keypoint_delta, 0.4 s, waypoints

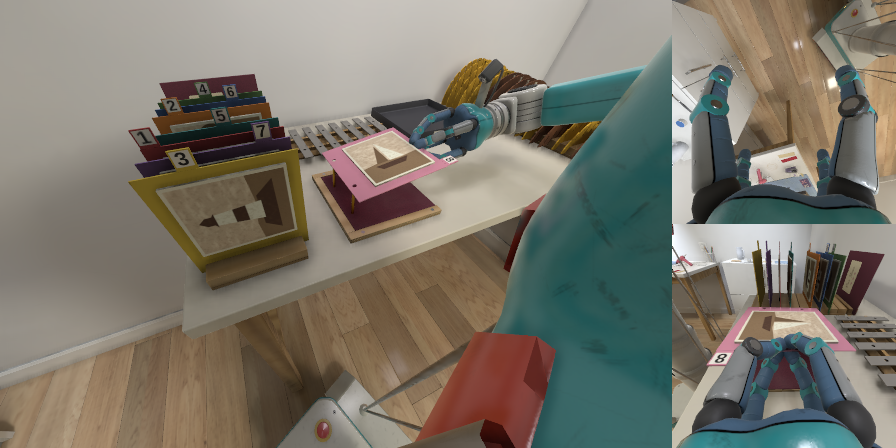R 141 184 364, -93 14 -35, -16 67 72, 0, tips 0 -5 122, 9 0 124, 0 8 123, -7 0 123. L -519 -99 -222, 0 100 -1, 71 1 71, 126, tips 0 73 123, 73 0 123, 0 -73 123, -73 0 123. Base. Head -45 46. Camera 248, 0 72 70, 100 0 0

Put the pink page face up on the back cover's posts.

R500507500499500500499500500t501523482i459501449m502462460r537501462 L500500500 B500500500 E501500
